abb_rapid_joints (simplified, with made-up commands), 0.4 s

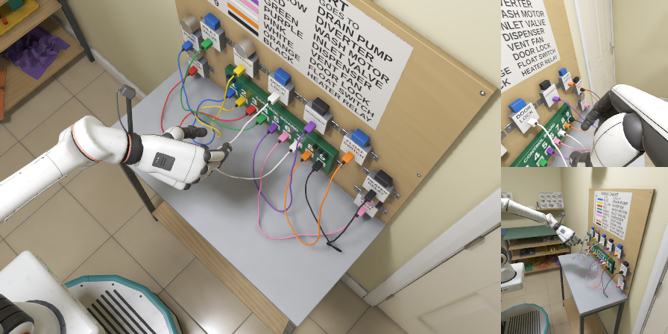R joints -10 -6 121 126 -50 -16, 659 -38 308, 70 9 -71, 14 -99 1, 26, tips 21 33 177, 22 100 179, 9 62 105, -14 57 94, -30 55 85. Torso joints 493. Base. Camera 362 -459 1368, 27 27 -92, 69 -72 -1
MoveAbsJ [-9.9,-5.9,121.5,126.0,-49.7,-16.1], v10, fine, tool0;
g_MoveTo 26.3;
Set_thumb [20.7,33.4,176.7];
Set_index [21.8,100.2,178.6];
Set_middle [9.0,61.8,105.3];
Set_ring [-13.9,57.5,94.1];
Set_little [-30.1,55.4,84.7];
Set_torso [492.9];
Set_base [0.0,0.0,0.0];

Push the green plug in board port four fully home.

MoveAbsJ [-20.4,-2.6,120.4,126.3,-53.3,-10.2], v300, fine, tool0;
g_MoveTo 26.4;
Set_thumb [20.8,33.2,176.7];
Set_index [21.7,99.7,178.6];
Set_middle [8.9,61.7,105.3];
Set_ring [-14.0,57.5,94.3];
Set_little [-30.0,55.3,84.5];
Set_base [0.0,0.1,0.0];
